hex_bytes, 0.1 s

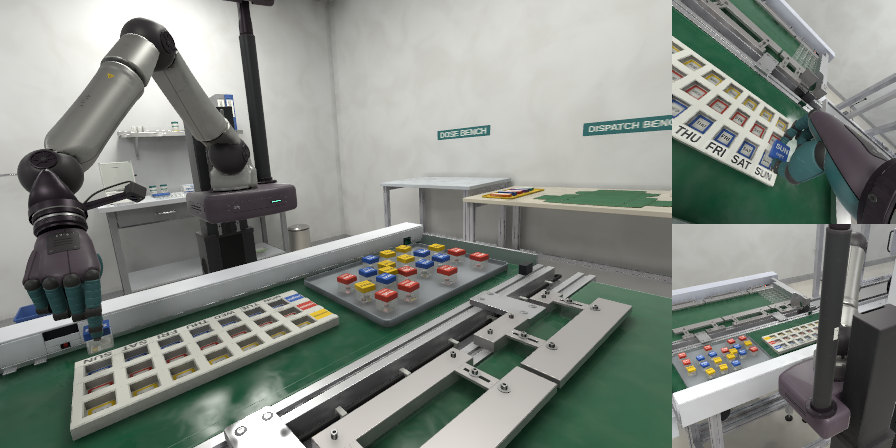R -350 206 427, 0 100 1, 58 1 -82, 13, tips 16 28 124, 16 68 125, 6 45 62, -10 43 56, -22 41 51. Base. Camera 286, -2 21 98, 100 8 0

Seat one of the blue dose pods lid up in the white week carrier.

7F67FF7FF800800800FFF800800800800800800800800800800800800800800800800800800
